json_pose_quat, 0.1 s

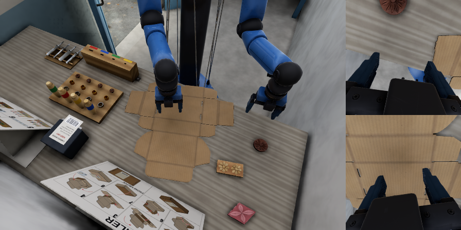R 531 -37 86, 0 3 -100, 17 -98 -3, 73. L 493 330 88, 0 0 -100, -17 -99 0, 91. Base. Camera 960 52 770, -50 -9 -86, -16 99 -1
{"right": {"position": [0.531, -0.037, 0.086], "rotation": [0.017, -0.996, -0.087, 0.000], "gripper": 0.073}, "left": {"position": [0.493, 0.330, 0.088], "rotation": [0.001, -0.996, 0.086, 0.000], "gripper": 0.091}, "base": [0.000, 0.000, 0.000]}

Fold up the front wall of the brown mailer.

{"right": {"position": [0.533, -0.035, 0.080], "rotation": [0.037, -0.983, -0.182, -0.007], "gripper": 0.070}, "left": {"position": [0.468, 0.280, 0.081], "rotation": [0.001, -0.983, 0.181, 0.000], "gripper": 0.051}}
